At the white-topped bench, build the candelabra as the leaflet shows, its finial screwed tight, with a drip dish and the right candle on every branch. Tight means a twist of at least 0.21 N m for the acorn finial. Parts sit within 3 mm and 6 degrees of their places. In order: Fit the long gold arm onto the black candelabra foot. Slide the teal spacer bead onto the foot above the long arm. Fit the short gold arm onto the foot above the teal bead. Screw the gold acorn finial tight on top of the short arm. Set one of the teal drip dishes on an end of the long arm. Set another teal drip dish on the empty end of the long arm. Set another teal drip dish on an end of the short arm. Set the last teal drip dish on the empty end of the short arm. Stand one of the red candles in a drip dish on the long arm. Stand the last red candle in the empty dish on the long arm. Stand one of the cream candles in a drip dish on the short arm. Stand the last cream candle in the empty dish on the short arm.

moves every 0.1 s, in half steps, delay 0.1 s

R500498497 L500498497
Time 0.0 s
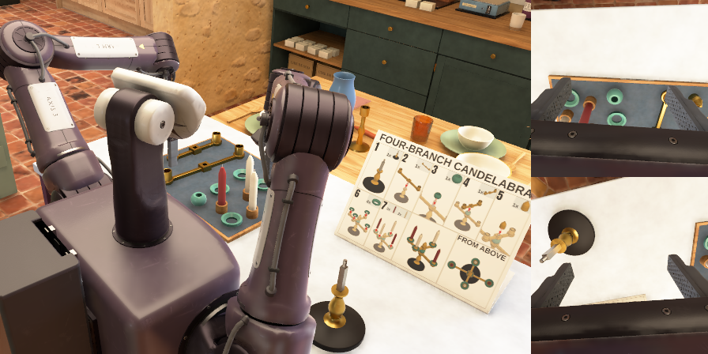C532 R522649475500600500433500574110e517569389 L444666539500600500433500574110e396584481

R500498492
R501500480501500499500
R505500463503500497500
R508498444504500496500
R511498423506500495500
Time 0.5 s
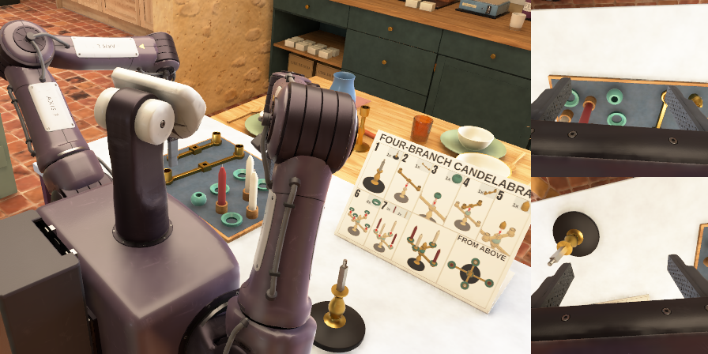C532 R523649468502600502433500574110e518566381 L444666539500600500433500574110e396584481

R513498407506500495500e518480419
R515498400506500495500e535488414
R516498399505500493500e545498413
R516498399506500492500e557510414
R515498400506500492500e566522415
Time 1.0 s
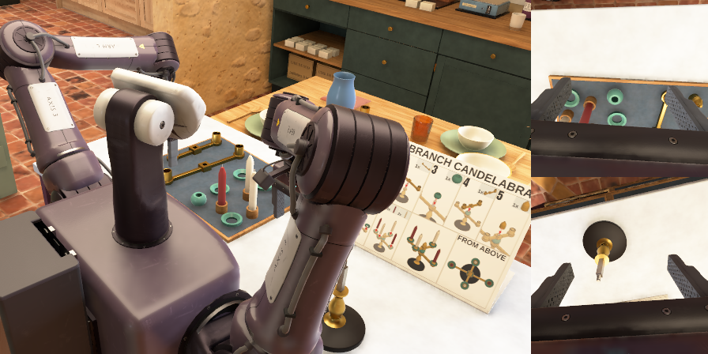C532 R527649444507599507433499574110e525563361 L444666539500600500433500574110e396584481

R515498400505500493500e568530420
R515498403505500493500e562538422
R514498420503500494500e548538437
R509500441502502496500e533532459
R505500461500502497500e522522477
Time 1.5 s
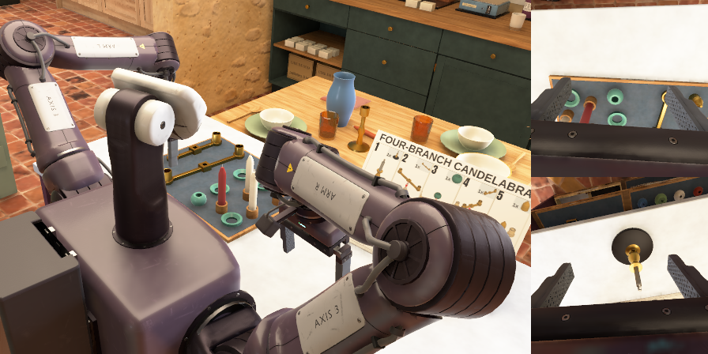C532 R531649418514598514433499574110e544574334 L444666539500600500433500574110e396584481

R503498476499500499500e516514488
R501498486e510508496
hold
hold
hold
hold
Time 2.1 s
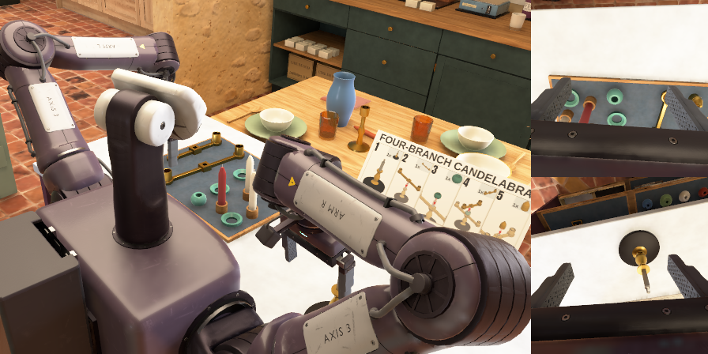C532 R531649415515598513433500574110e546576332 L444666539500600500433500574110e396584481

hold
R500500494
R499498493
hold
hold
hold
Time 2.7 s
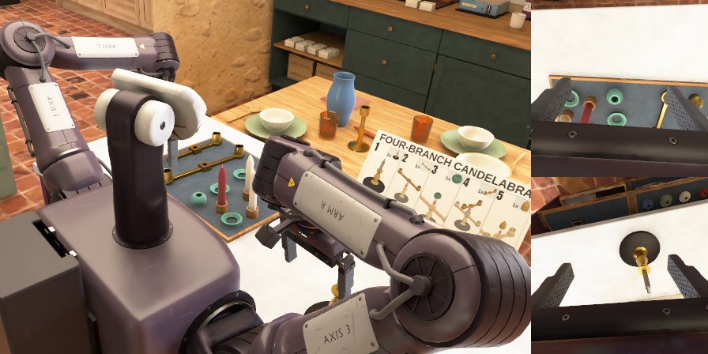C532 R531649415515598513433500574110e546576332 L444666539500600500433500574110e396584481

hold
R500498497
R500494497e501492501 Le498496504
R500488497e501488501 L499500496
R500486497e503484503 Le498492507
R500482497e501482501 Le500490508
R500478497e501476501 Le498486510
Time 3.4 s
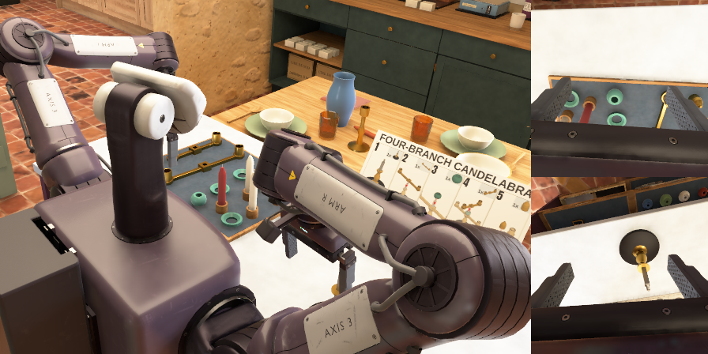C532 R531645415515598513433500574110e546573332 L444666539500600500433500574110e395582482

R499474496e501474501 Le497486511
R499470496e501470501 Le498484513
R500468497e500468503 Le498482513
R500466497e500464503 Le499480514
R500464497e500462503 L500500497e498478515
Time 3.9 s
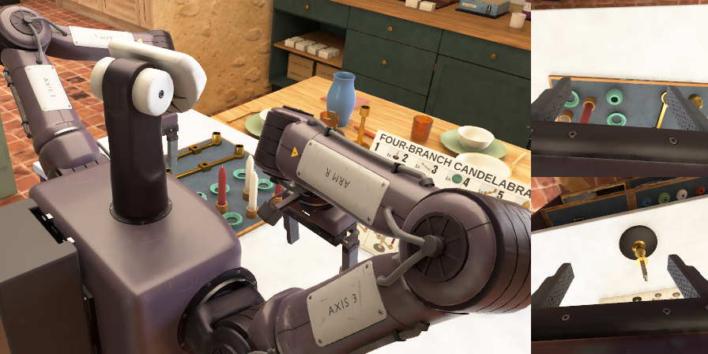C532 R531637415515598513433500574110e546564332 L444666539500600500433500574110e394577485

R500460497e501460501 Le498478515
R500458497e501460501 Le498478515
R499458496e500460503 Le499478514
R499458496e499460501 Le501478516
R500456497e499460501 Le501478516
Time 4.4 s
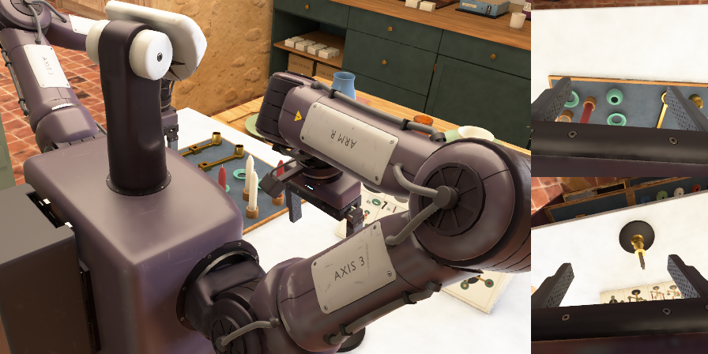C532 R531625415515598513433500574110e546553332 L444667539500600500433500574110e394571489

R500456497e500460503 Le501478516
R500456497e500458503 Le501480516
R500456497e499458501 Le503478516
R499458496e500460503 Le503478516
R499462496e501460501 Le503480516
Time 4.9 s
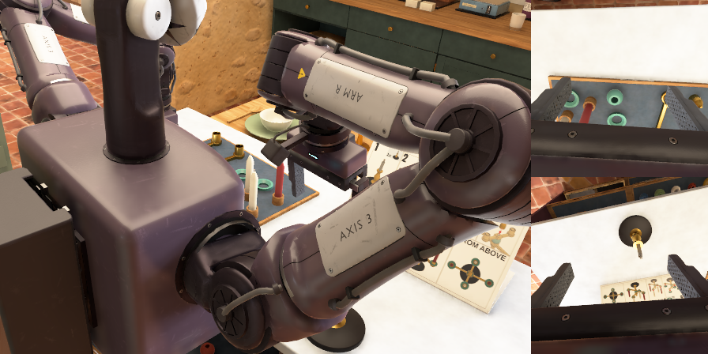C532 R531613415515598513433500574110e545542332 L444667539500600500433500574110e394565493

R500462497e501460501 Le503480516
R500462497e503460503 L500496497e505480514
R499464496e503460503 Le505480514
R499468496e503460503 Le505480514
R500472497e504462504 Le505480514
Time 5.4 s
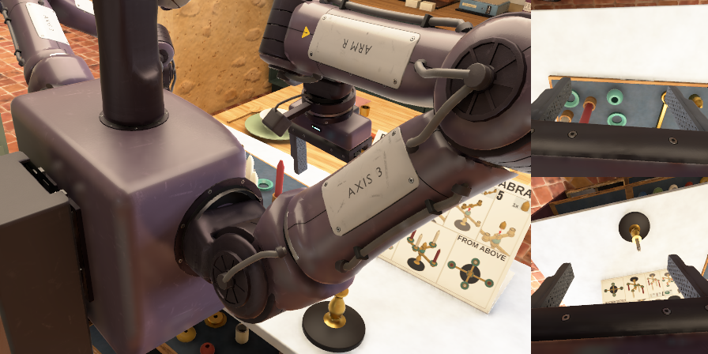C532 R531604415515598513433500574110e546533332 L444666539500600500433500574110e394560496

R500474497e503470503 Le505484512
R500476497e501476501 Le505488509
R499478496e501480501 L500496497e504492507
R499482496e501484501 Le503494506
R499488496e500488503 L499496496
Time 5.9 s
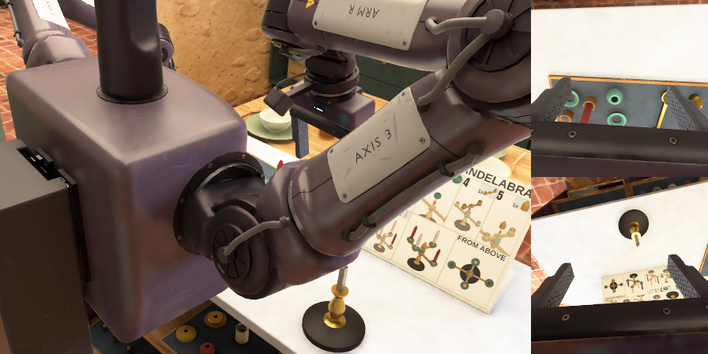C532 R531597415515598513433500574110e546524332 L444666539500600500433500574110e395556499

R500492497e500492503
Re500496503
hold
hold
B500501498
B498504491
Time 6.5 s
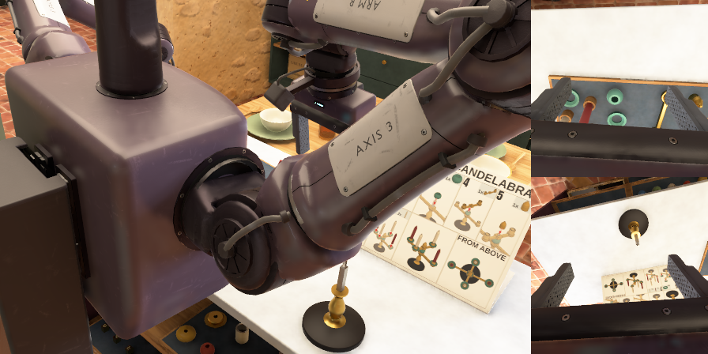C532 R531596415515598513433500574110e546524332 L444666539500600500433500574110e396555499

B496510481
B494516470
B492521461
B490525452
B489529444
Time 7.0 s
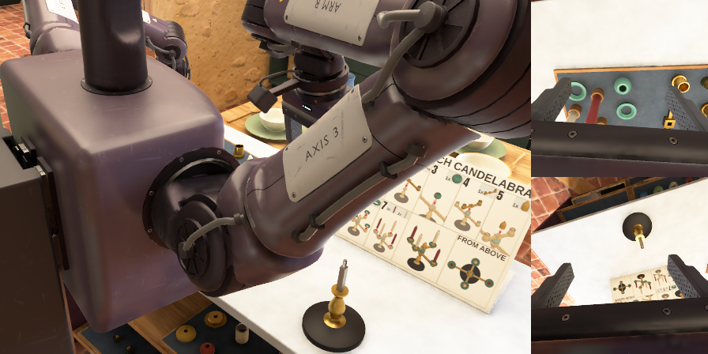C532 R525596410516598511443500582110e529524326 L455666544500600500443500582110e401555511

B488533437
B487536431
B486538427
B486539425
B486540423
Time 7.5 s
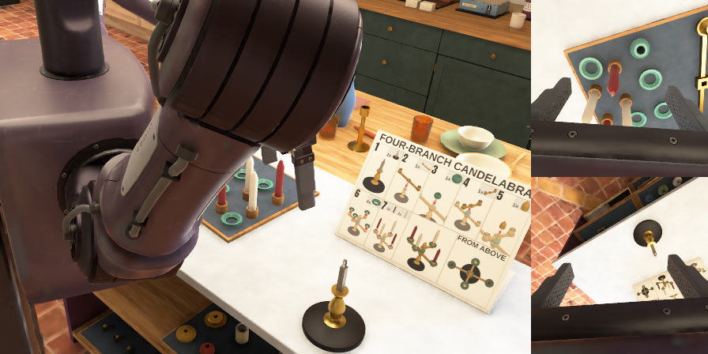C532 R511596402518598506467500594110e492524320 L479666550500600500467500594110e419555532

B486540423
B486539425
B487537428
B487535433
B488532439
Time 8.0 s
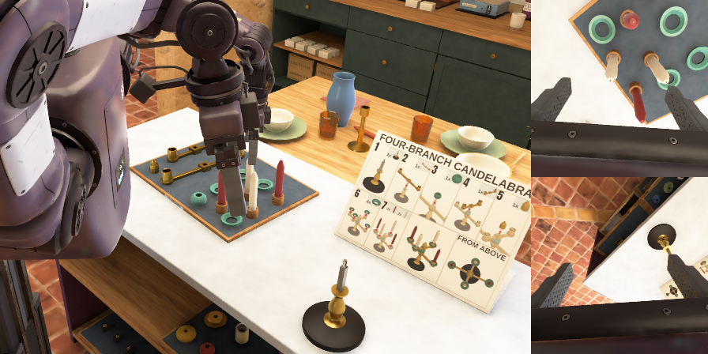C532 R494596398520598501495500600110e453524324 L505666549500600500495500600110e443555549

B490528446
B491523454
B492519463
R497500494 B494514473
B497508484
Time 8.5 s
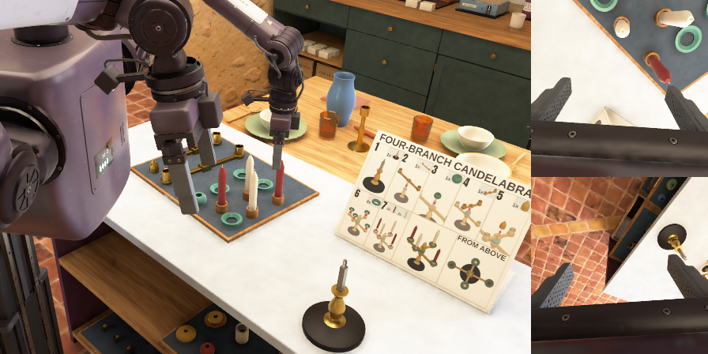C532 R484596398519598498512500599110e431524332 L520666545500600500512500599110e458555555

B499503494
hold
hold
hold
hold
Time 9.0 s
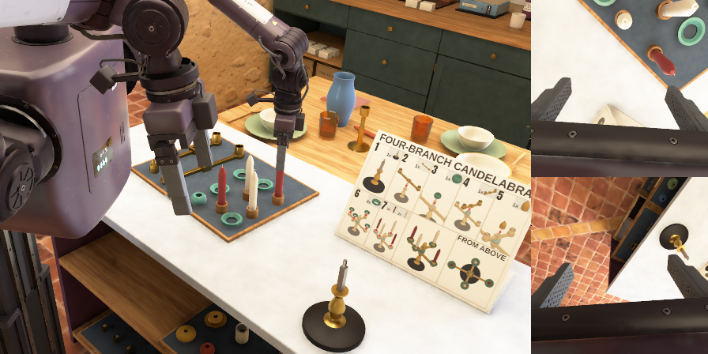C532 R483596398519598497513500599110e430524333 L521666544500600500513500599110e459555556

L491496505
L483494510
L467498514
L448504517
L431508522
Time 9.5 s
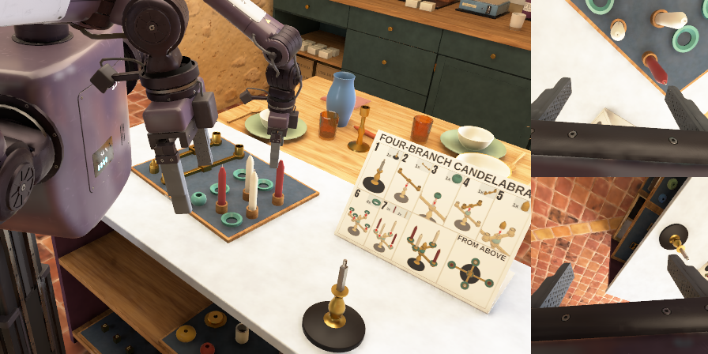C532 R483596398519598497513500599110e430524333 L515667548500600500513500599110e453554557

L419506527e458460489
L416488530e456444478
L416470530e449440471
L419466527
L425472525
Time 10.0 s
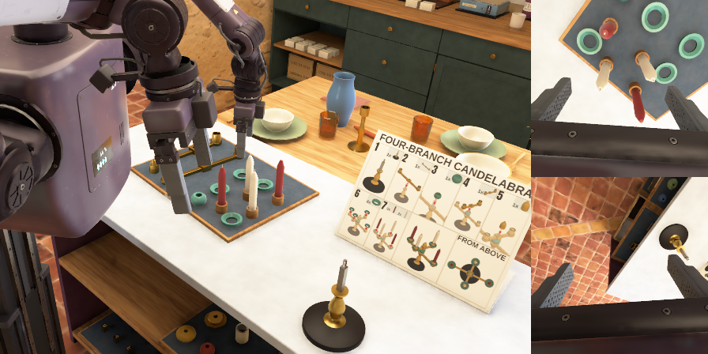C532 R483596398519598497513500599110e430524333 L493663557500600500513500599110e439539551

L443486517
L458498511
L473502506
L484502501
L492500500
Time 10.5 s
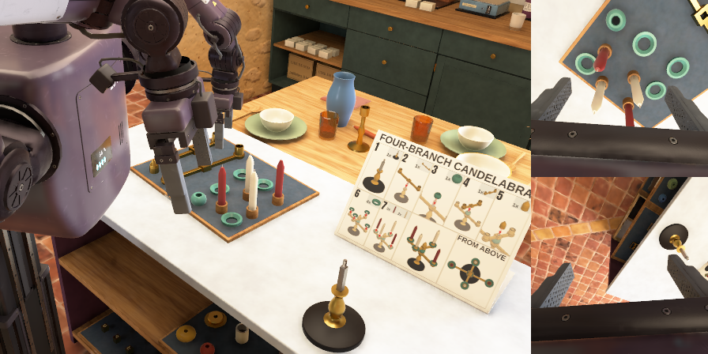C532 R483596398519598497513500599110e430523333 L483662560500600500513500599110e433535547

hold
hold
hold
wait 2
L497498497
hold
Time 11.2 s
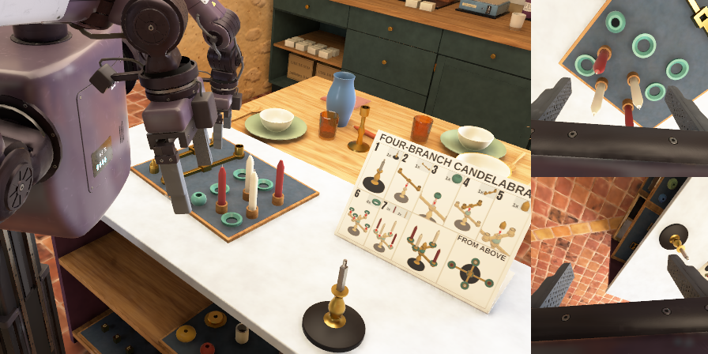C532 R483596398519598497513500599110e430524333 L482662560500600500513500599110e433535547

hold
L496498498
hold
L497496503
L497496506501498499500e487508506
L495496507503496497500e475518512
L494496508503494497500e471522513
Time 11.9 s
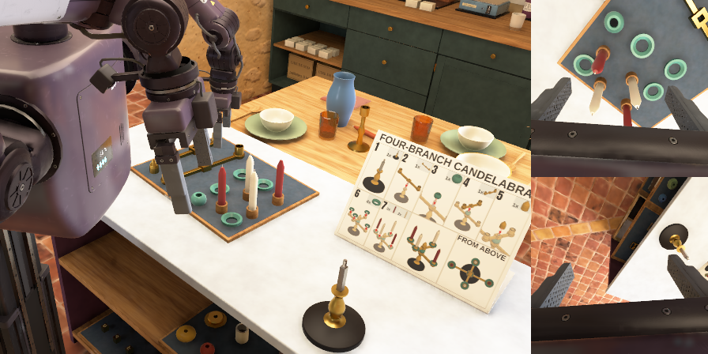C532 R483596398519598497513500599110e430523333 L482661561501600501511499599110e430537548

L493496507501494499500e468526515
L493498507501496499500e467534517
L494500505501496499500e465540518
L494500503501496499500e462544518
L496500501500498500500e464548519
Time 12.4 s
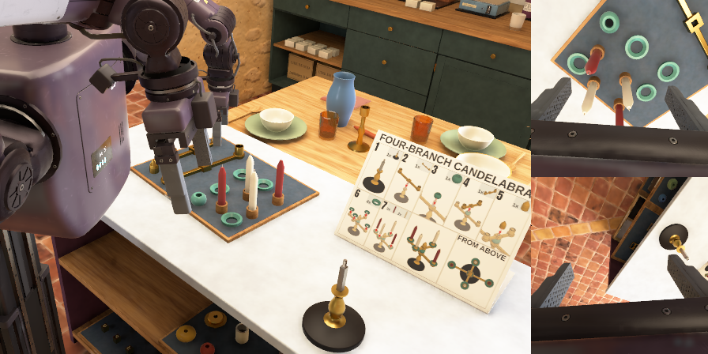C532 R483596398519598497513500599110e430524333 L480661563502600502507498600110e420546553

L496502498e471552518
L497502494e475554517
L500502492499500501500e478556517
L502502490499502501500e487552515
R497500497 L502500490499504501500e489548512
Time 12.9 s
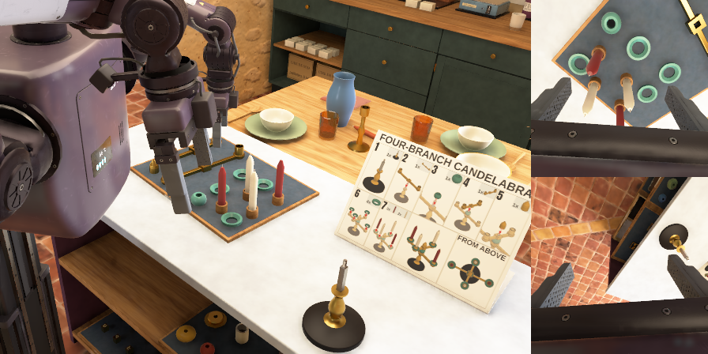C532 R483596398519598497513500599110e430524333 L481662562502600501507499600110e413561557

L503498489499506501500e494546511
L503498489500506503500e499542511
L502498490500504503500e502534509
L502496493499504501500e503526506
L500496494e501520504
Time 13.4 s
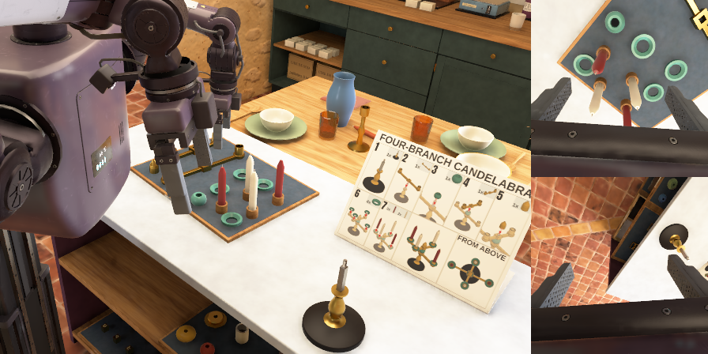C532 R483596398519598497513500599110e430524333 L482662560500600500512500599110e412571559

L502498496500502500500e503512503
Le504506502
hold
hold
L496496498
L496488498
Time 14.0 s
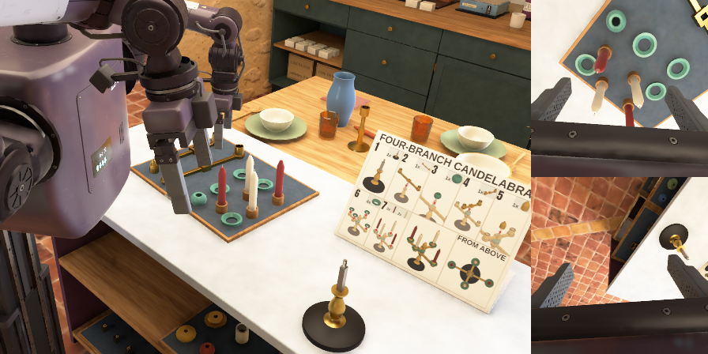C532 R483596398519598497513500599110e430524333 L482662560500600500513500599110e412573560

L496478501500498500500e500486497
L492474510500496500500e499478496
L489478521500492500500e496470493
L484500533500486500500e500464492
L481524544500480500500e505464493
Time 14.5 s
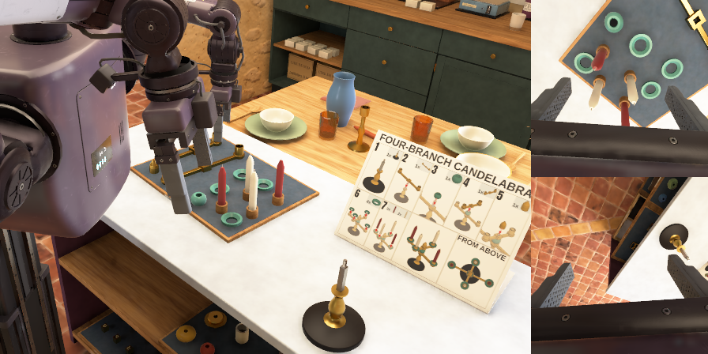C532 R483596398519598497513500599110e430524333 L481657563500600500508500600110e411566558

L478544556501472499500
L474560564501466499460
L473568565500464500460
L473570565500464500460
L473570565503464500500
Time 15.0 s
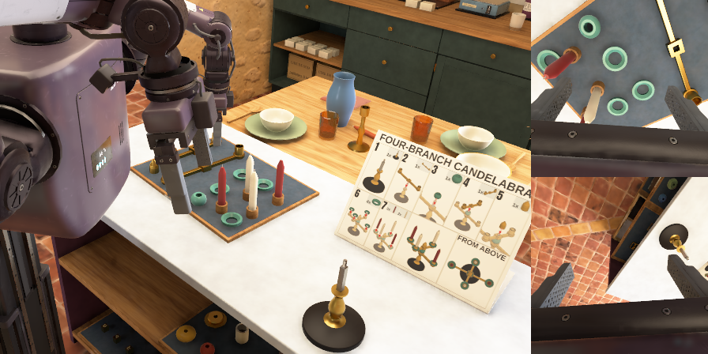C532 R483596398519598497513500599110e430524333 L475673580499600499478501598104e415567560

L474568564503464500460
L473568562501464499468
L473568562501466499500
L478566556501468499500
L482560546501472499500
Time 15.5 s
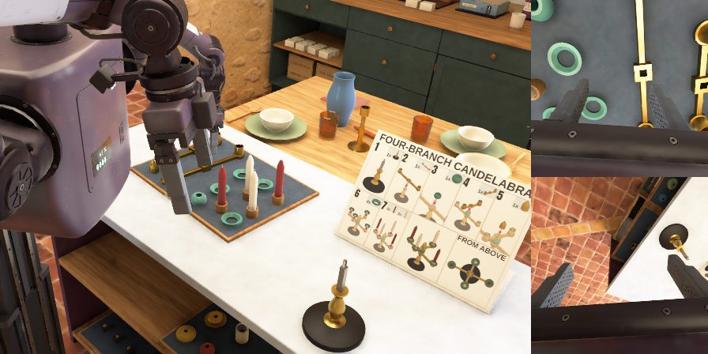C532 R483596398519598497513500599110e430524332 L468693599499600500447500585061e425575563

L487548531501478499500
L491534517503486500500
L494522505
L497514500500498500500
L497506500
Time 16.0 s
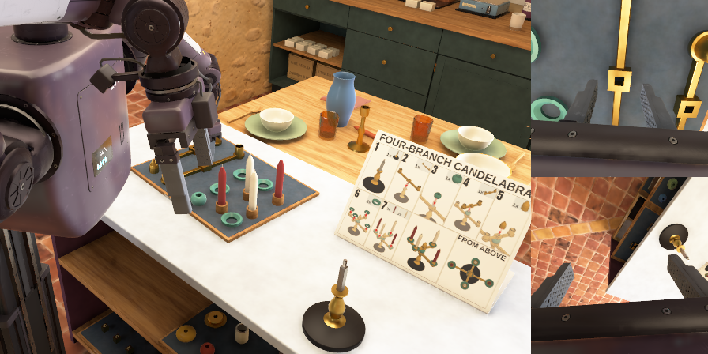C532 R483596398519598497513500599110e430524332 L466704605499600500435499576050e432580564

hold
hold
hold
L497514497
L499530499
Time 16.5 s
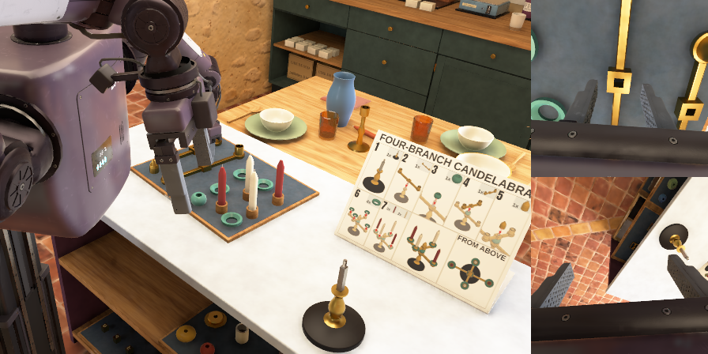C532 R483596398519598497513500599110e430524333 L465707605499600500434499576050e433580565

L500530497
L499524499
L499516499
L497508497
L496502498
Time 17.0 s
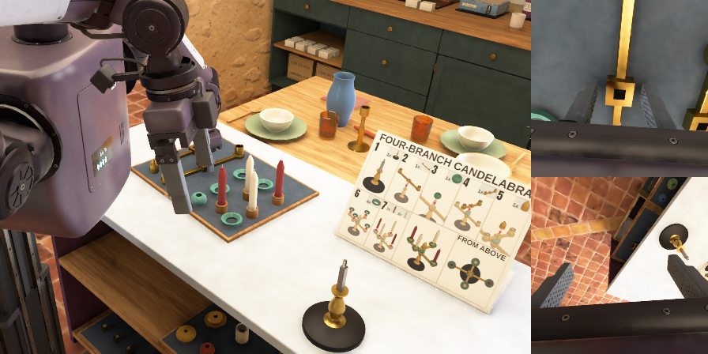C532 R483596398519598497513500599110e430524332 L466713605499600500435500576050e439583565

hold
L499498499
L499498499500502500460
L499498499500502500460
L499498499501500499460
hold
